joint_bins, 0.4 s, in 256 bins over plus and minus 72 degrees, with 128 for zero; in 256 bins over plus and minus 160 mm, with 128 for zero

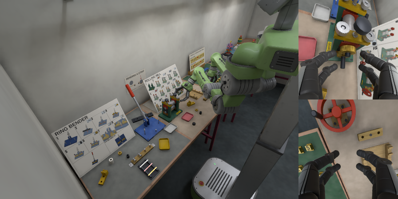R joints 29 -16 69 59 61 -147 -45, 442 -390 104, 1 3 -100, 24 97 3, 39, tips 18 -28 147, 18 27 146, -18 27 146, -18 -28 146. L joints -44 18 51 23 89 135 -5, 528 -16 113, 26 63 -73, 94 1 34, 54, tips 19 34 147, 18 -35 146, -18 -34 146, -18 34 147. Torso joints 741. Base. Camera -63 849 841, 61 -55 -58, -71 -71 -7

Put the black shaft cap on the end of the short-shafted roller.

119 119 126 138 135 135 115 80 128 128 128 128 128 128 128 128 128 128 128 128 126 118 163 118 117 152 104 109 128 128 128 128 128 128 128 128 128 128 128 128 128 128 128 128
